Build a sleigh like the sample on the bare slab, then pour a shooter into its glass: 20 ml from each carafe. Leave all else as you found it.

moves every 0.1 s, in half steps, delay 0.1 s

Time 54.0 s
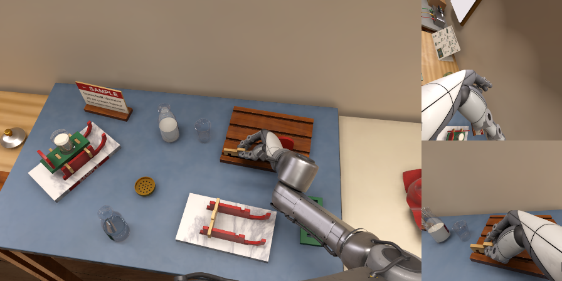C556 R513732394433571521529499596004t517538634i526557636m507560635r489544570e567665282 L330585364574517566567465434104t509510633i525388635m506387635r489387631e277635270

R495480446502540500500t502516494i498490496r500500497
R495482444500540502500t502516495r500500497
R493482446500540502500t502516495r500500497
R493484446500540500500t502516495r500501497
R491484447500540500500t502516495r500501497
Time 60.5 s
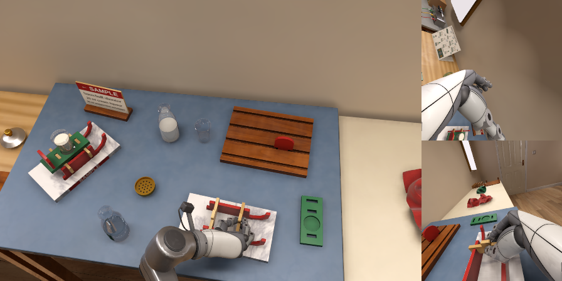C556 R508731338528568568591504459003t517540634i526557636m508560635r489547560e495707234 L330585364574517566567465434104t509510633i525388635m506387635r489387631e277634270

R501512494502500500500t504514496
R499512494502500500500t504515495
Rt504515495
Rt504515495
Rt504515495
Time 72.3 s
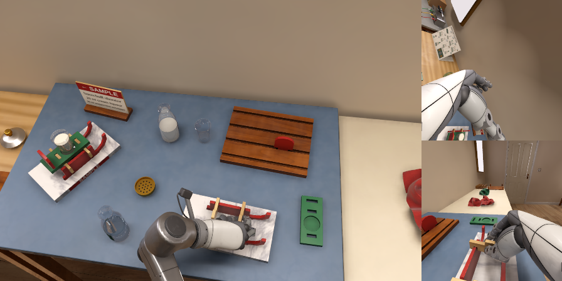C556 R508730339527581552593491465003t517540634i526559636m507559635r489547560e495709241 L330585364574517566567465434104t509510633i525388635m506387635r489387631e277634270

R502498500t499515495
R502496498t499515495
Rt499515495
R500496496498500500500t499515495
Rt499515495
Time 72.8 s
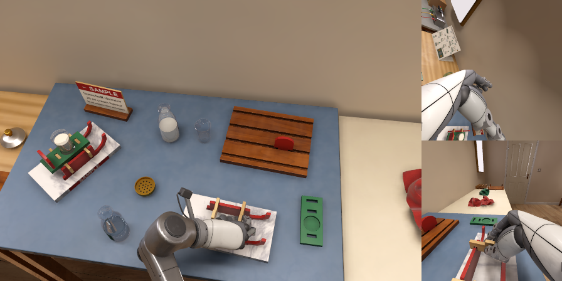C556 R508729339528581552593491465003t517540634i526559636m507559635r489547560e495709241 L330585364574517566567465434104t509510633i525388635m506387635r489387631e277634270

Rt499515495
Rt499515495
Rt499515495
Rt499515495
R504502498t499515495
Rt499515495
R502502500498500502500t499515495
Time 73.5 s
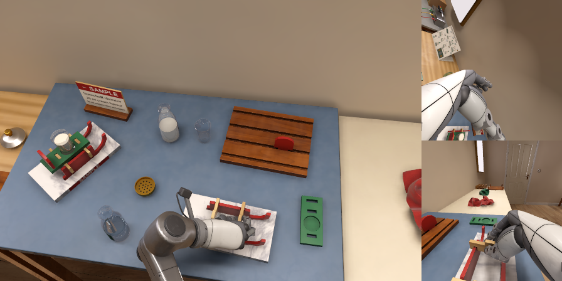C556 R508729339528581551593491465003t517540634i526559636m507559635r489547560e494709241 L330585364574517566567465434104t509510633i525388635m506387635r489387631e277634270

R502502500496500502500t499515495
R502502500496500502500t499515495
R504502500496500502500t499515495
Rt499515495
Rt499515495
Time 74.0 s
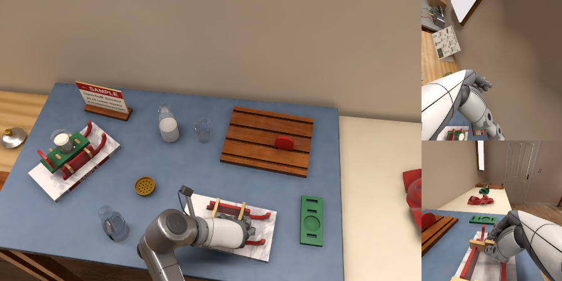C556 R508730339526583549593492465003t517540634i526559636m507559635r489547560e494709242 L330585364574517566567465434104t509510633i525388635m506387635r489387631e277634270

R502500498t499515495
Rt499515495
Rt499515495
R502504498500500502500t499515495
R502508498t499515495
R502512498498500502500t499515495e506500503
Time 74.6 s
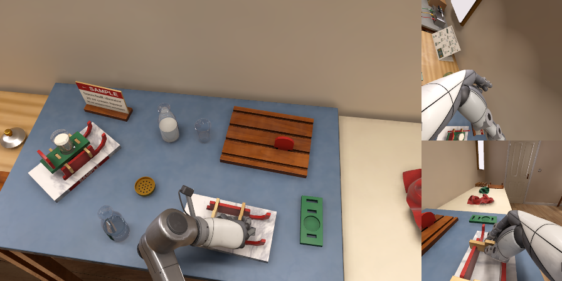C556 R508731339525583549593492465003t517540634i526559636m507559635r489547560e494709242 L330585364574517566567465434104t509510633i525388635m506387635r489387631e277634270

R502510498t499515495
R504506500t499515495
Rt499515495
R502502498t499515495m499493497
Rt499515495
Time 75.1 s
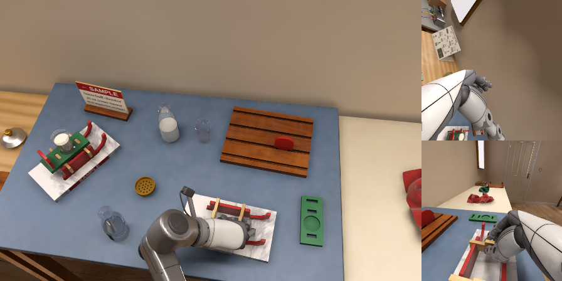C556 R508732339525584548593492465003t517540634i526559636m507559635r489547560e495709242 L330585364574517566567465434104t509510633i525388635m506387635r489387631e277634270

Rt499511497i499494498m499495498
Rt500504499i500498499m500498499
Rt500499500i500501500m501500500
Rm501501500
Rt500499500i499501500m500501500
Ri500501500m500501500
Rt500497500i500503500m500503500
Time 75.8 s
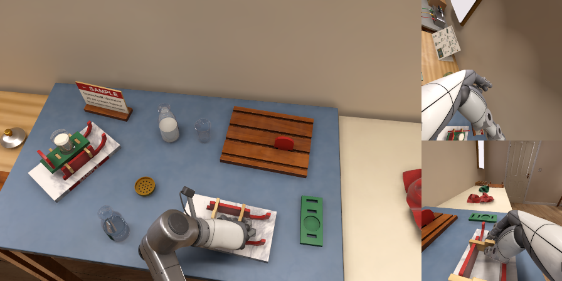C556 R508733339525584548593492465007t516538634i525560636m508561636r489547560e495709242 L330585364574517566567465434104t509510633i525388635m506387635r489387631e277634270

Rt499493500i500508500m500507500r500499503
Rt499491500i500510500m499509500r500499506
Rt499495500
Rr500499506
Rt500501500i500501500r500498505
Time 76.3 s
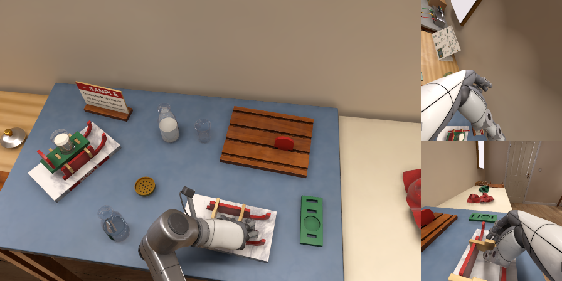C556 R508733339525584548593492465024t515530634i526571636m507570636r489546566e495709242 L330585364574517566567465434104t509510633i525388635m506387635r489387631e277634270

R502496500r500498504
R502480498
R504462498r500500501
R514446501500498502500r500500501
R528440503e518502518
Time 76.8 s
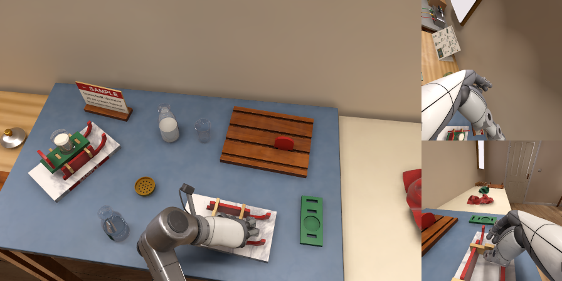C556 R508728339525584548593493465024t515531634i526571636m507571636r489544571e494709243 L330585364574517566567465434104t509510633i525388635m506387635r489387631e277634270

R551452503500496502500e535500513
R567470505502496504500e545496506
R563482506502496504500
R547488503
R526492501
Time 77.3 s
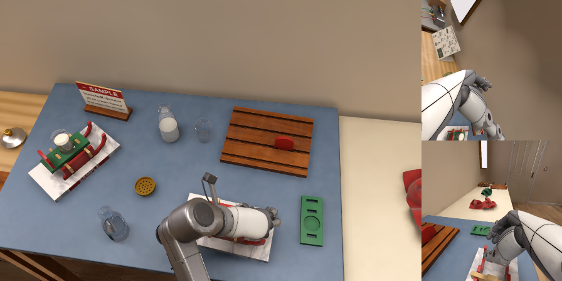C556 R521718341520584550595496469024t515531634i526571636m507571636r489543571e502708244 L330585364574517566567465434104t509510633i525388635m506387635r489387631e277634270

R510496499
R502500498500500500500
hold
hold
Rt499496501i499506501m500496497
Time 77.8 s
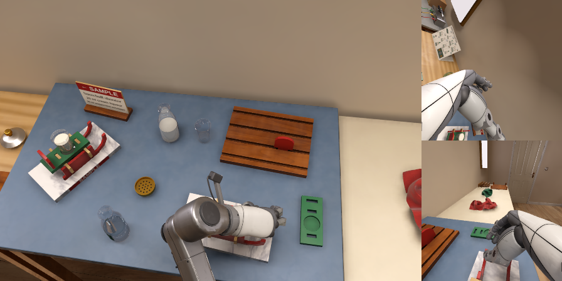C556 R523718341520584550595496469024t515531634i526571636m507571636r489543571e504708244 L330585364574517566567465434104t509510633i525388635m506387635r489387631e277635270

Rt497484502i497519503m499483484
Rt495470501i495531501m499477466
Rt495467498i493533497m500481453
Rt496474497i494523496
Ri496512497m501499483
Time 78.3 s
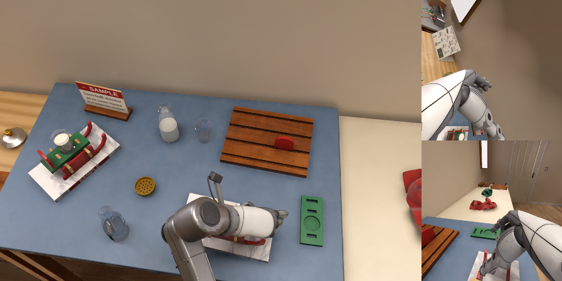C556 R523718341520584550595496469053t511504636i521601637m506547602r489543571e504708244 L330585364574517566567465434104t509510633i525388635m506387635r489387631e277634270

Ri498504499m501500494
Rm500501496
R506500499t500503500i499498500m500501496
R524504502500498502500t501506500i500495501
R549512503502496502500t502509501i500492501e533492489
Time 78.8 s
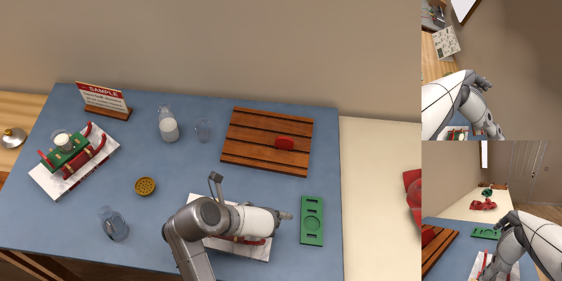C556 R523718341520584550595496469072t509491633i516612634m507547581r489543571e504708244 L330585364574517566567465434104t509510633i525388635m506387635r489387631e277634270

R573520505502494504500t502510501i500491501e548486481
R589528505503494506500t501506500i500490500e556482476
R591538507503492506500t501504500i500495500e554480477
R589550507502492504500t501504500i500496500e550480477
R581558506502494504500t500503500i500498500e542482480
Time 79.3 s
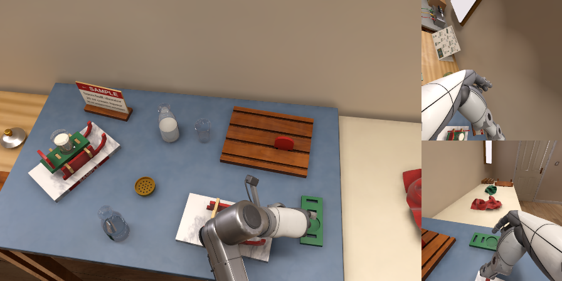C556 R541724343515584552596500473053t511503634i516598635m507547580r489543571e516705240 L330585364574517566567465434104t509510633i525388635m506387635r489387631e277634270

R571560505502496504500t500507500i500492500m500500498r500500499e533484485
R555554503502496502500t500502500i500498500m500501500r501500500e523488492
R538542500t500505500i500495500m500500499r500500499
R522522498t500499500i500502500m500500501r500500501
hold
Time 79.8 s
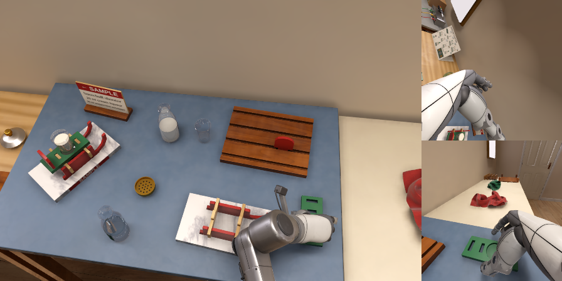C556 R557739345510584553597502477045t512509634i517593635m507547579r490543571e523701236 L330585364574517566567465434104t509510633i525388635m506387635r489387631e277635270

hold
R500500498500500502500
Rt500499500
hold
R502500500
R500510500
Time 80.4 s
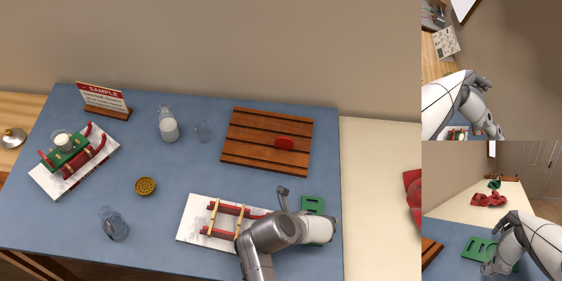C556 R558739345510584554597503478048t511507634i516595635m507547580r489543572e524701236 L330585364574517566567465434104t509510633i525388635m506387635r489387631e277635270

R500520502
R500526502500500498500
R502522500
R502514498
hold
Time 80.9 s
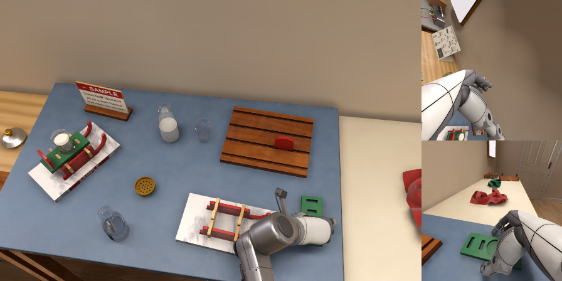C556 R558744345511584553597502477048t511507634i516595635m507547580r489543572e522702237 L330585364574517566567465434104t509510633i525388635m506387635r489387631e277635270

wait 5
R500502500t500499500
hold
hold
hold
Rt501502500i500497500
Rt501504500i500495500
hold
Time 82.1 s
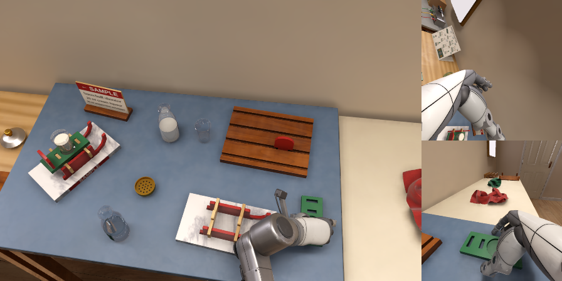C556 R557744346510584554597502478046t512508634i517593635m507547580r489543572e522702237 L330585364574517566567465434104t509510633i525388635m506387635r489387631e277635270

Ri500495500
Rt501504500i500495500
Ri500495500
Ri500495500
Rt501503500i500495500
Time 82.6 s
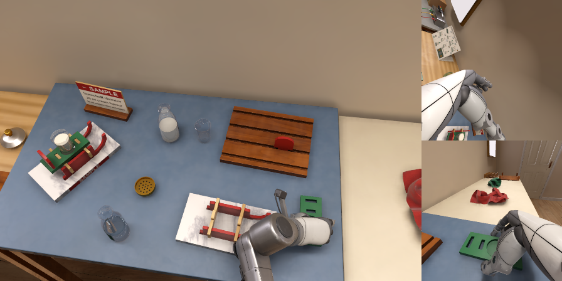C556 R557744346510584554597503478040t512510634i517586636m507547580r489543572e522702237 L330585364574517566567465434104t509510633i525388635m506387635r489387631e277635270

Rt501503500i500495500
Ri500495500
Rt500502500i500498499r500500499
Rt500508500i500493499m500500498r500500498
Rt501513499i501488498m500500496r500500497
Rt501515499i501487498r500500497
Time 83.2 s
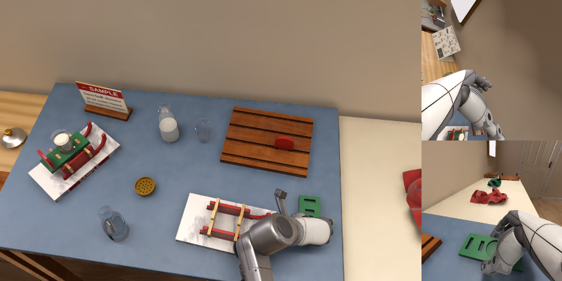C556 R557744346510584554597502477038t512510634i516582635m507547580r489544571e522702237 L330585364574517566567465434104t509510633i525388635m506387635r489387631e277635270

Rt501517499i502486498m500500497r500500497
Rt501516499m500500497r500500497
R502488498t501516499m500500497r500500497e510496497
R500466496502498500500t501516499m500500497r500500497
R490450497502490500500t501516498m500500497r500501497
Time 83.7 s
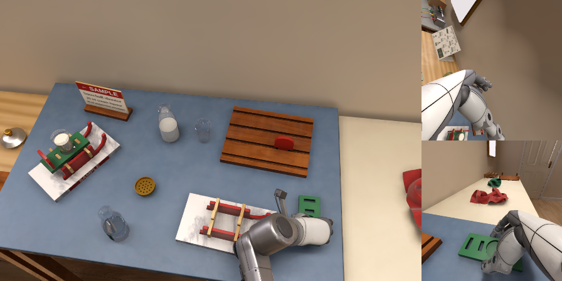C556 R557744346510584553597503477036t512512634i517580635m507547575r489544567e523701237 L330585364574517566567465434104t509510633i525388635m506387635r489387631e277635270

R473446495500478500500t501516498m500500497r500501497
R457448494500466500500t501515498m500500497r500501497e533476467
R449450495500462500500t501515499i501485497m500500497e539472466
R449454497500460500500t501515499m500501498r500501498e541470468
R449458497500460502500t501515499m500501498e539468472
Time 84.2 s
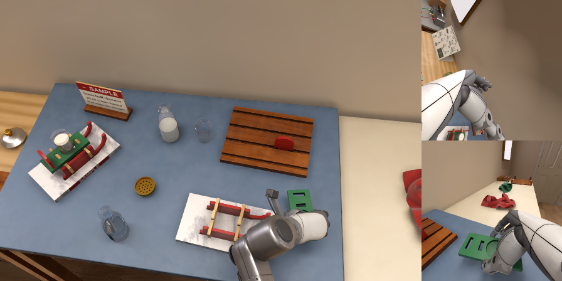C556 R549731345499584555600502498036t512512634i517581636m507547569r489545562e529697230 L330585364574517566567465434104t509510633i525388635m506387635r489387631e277635270

R449464497500460502500t501515499r500502499e542466474
R449472497502460502500t501516499e542466478
R449480497502460500500t501516499
R449486497500460500500t501516499
R447490497500458502500t501516498
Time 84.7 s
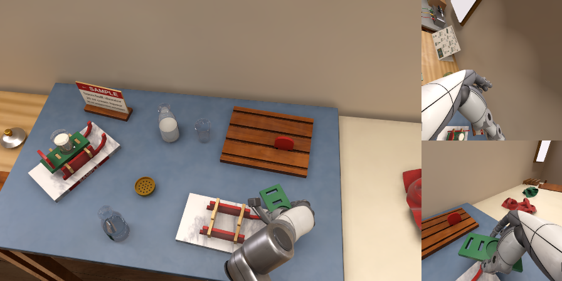C556 R534723344480584551594502533036t512512634i517581635m507548568r489547560e539689224 L330585364574517566567465434104t509510633i525388635m506387635r489387631e277635270

R447494497500458502500t501516498
R447494497500460502500t501516498e545464504
R450494499500460500500t501515499e547462509
R450492499500460500500t501515499e548464515
R448492499500460502500t501515499e546466520
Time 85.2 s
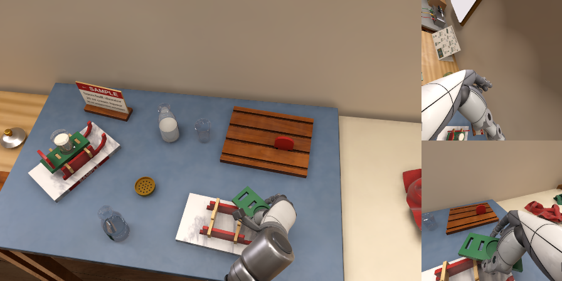C556 R519721344464584540577502564036t512512634i517581635m507548568r489547560e549680224 L330585364574517566567465434104t509510633i525388635m506387635r489387631e277634270

R448494499500460502500t501516499e545466526
R448496499500460502500t501516499e545464532
R448498499500460502500t501516499e544468540
R448502499500460502500t501516499e541470544
R456508500500466500500t501516498e530480541
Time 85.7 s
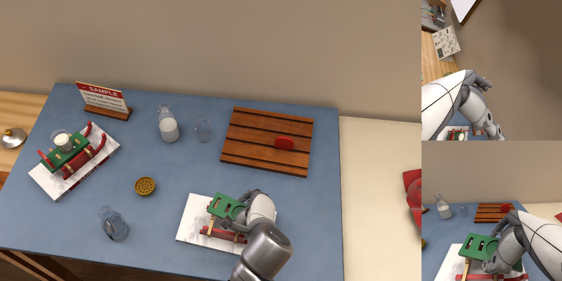C556 R506720343453584527553502585036t512512634i517580635m507548568r489547560e560672231 L330585364574517566567465434104t509510633i525388635m506387635r489387631e277635270

R470516501502476500500t501516498e519488532
R482516500500486502500t501516498e510496519
R494508499500494502500t501515499e505498510
Rt501515499
Rt501515499
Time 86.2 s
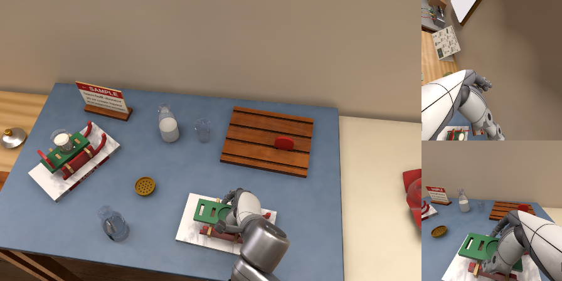C556 R497723343448584516532502595036t512512634i517581635m507548568r489547560e564670237 L330585364574517566567465434104t509510633i525388635m506387635r489387631e277635270

Rt501516499
R500502500500500498500t501516499
R500506504498500496500t501516499
R499506506498502496500t501516499
Rt501516498
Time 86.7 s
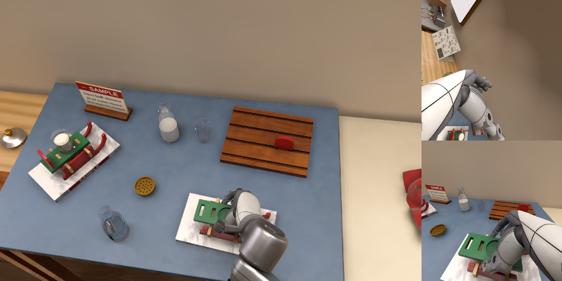C556 R497724343449585515532502595036t512512634i517580635m507548568r489547560e564670238 L330585364574517566567465434104t509510633i525388635m506387635r489387631e277635270

R502500500500500498500t501516498
Rt501516498
Rt501515499
R500500498t501515499
R502502498t501515499
R502506498t502516499i501486498
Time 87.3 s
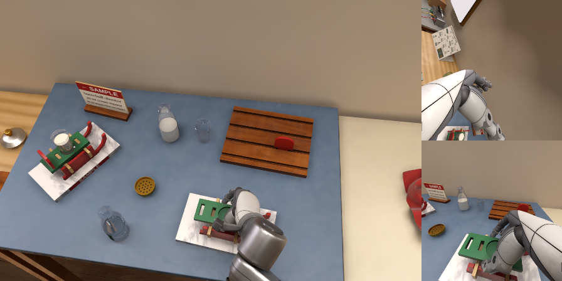C556 R497724344450585515533502594036t512512634i517580635m507548568r489547560e564671239 L330585364574517566567465434104t509510633i525388635m506387635r489387631e277635270

R502510498t502516499
R502514498t502516499
R502516498t501515499i501485497
R500514498t501515499
Rt501515499
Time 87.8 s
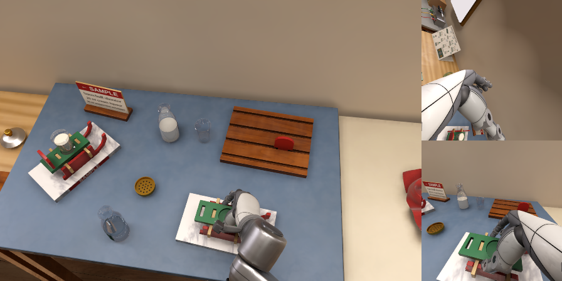C556 R497727344450585515533502595036t512513634i517581636m507548568r489547560e563672239 L330585364574517566567465434104t509510633i525388635m506387635r489387631e277635270

Rt501515498
R502502498t501515498
Rt501515498
Rt501508500i501493499
Rt500500501i500501500
hold
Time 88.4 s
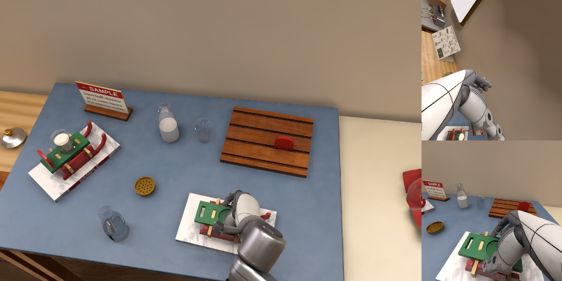C556 R497728344450585515533502595037t512512634i517581635m507548568r489547560e562673239 L330585364574517566567465434104t509510633i525388635m506387635r489387631e277635270

Rt500499500i500501500
hold
R500502498500500500500t500499500i500501500
Rt499495500i500505500m500500501
Rt499492500i500513500m500499506r500498505
